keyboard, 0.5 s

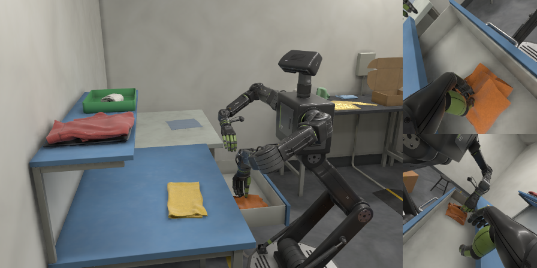R 161 692 1814, 6 94 -34, 13 -35 -93, 56, tips 15 11 124, 21 83 125, 4 83 125, -13 83 121, -28 86 109. L 202 816 1511, 5 94 -34, 14 -34 -93, 0, tips 15 -43 122, 21 -57 125, 4 -57 124, -13 -54 122, -28 -56 110. Base. Camera 1574, 0 31 95, 100 1 0

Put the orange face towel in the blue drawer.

L> a2 r20 w18
